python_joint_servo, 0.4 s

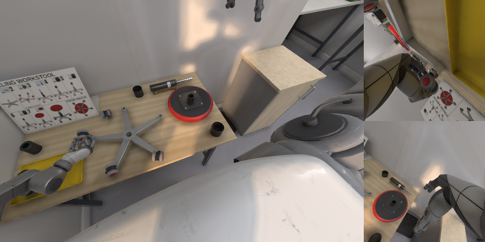R joints 42 96 -6 105 -88 87 -154, 507 -416 1250, 0 0 -100, 100 0 0, 104, tips 9 -10 133, 26 112 135, 7 113 135, -11 43 72. L joints 33 66 -78 85 -116 -28 87, 609 319 764, 99 2 -15, 2 96 27, 40, tips 14 -22 134, 25 -79 135, 5 -77 135, -11 -47 60. Torso joints 728. Base. Head -25 57. Camera 118 -29 1413, 49 -23 -84, -42 -91 0
right.servo_j([0.741, 1.670, -0.105, 1.826, -1.543, 1.527, -2.688])
right.gripper.move(0.104)
right.move_thumb(0.009, -0.010, 0.133)
right.move_index(0.026, 0.112, 0.135)
right.move_middle(0.007, 0.113, 0.135)
right.move_ring(-0.011, 0.043, 0.072)
left.servo_j([0.583, 1.158, -1.369, 1.482, -2.029, -0.493, 1.525])
left.gripper.move(0.040)
left.move_thumb(0.014, -0.022, 0.134)
left.move_index(0.025, -0.079, 0.135)
left.move_middle(0.005, -0.077, 0.135)
left.move_ring(-0.011, -0.047, 0.060)
torso.move(0.728)
base.move(0.000, 0.000, 0.000)
head.move(-0.431, 0.998)

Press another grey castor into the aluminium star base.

right.servo_j([0.742, 1.669, -0.106, 1.826, -1.543, 1.527, -2.688])
right.move_ring(-0.012, 0.043, 0.072)
left.servo_j([0.579, 1.129, -1.382, 1.436, -2.050, -0.517, 1.541])
left.gripper.move(0.025)
left.move_thumb(0.014, -0.076, 0.108)
left.move_index(0.022, -0.048, 0.124)
left.move_middle(0.006, -0.051, 0.125)
left.move_ring(-0.011, -0.046, 0.060)
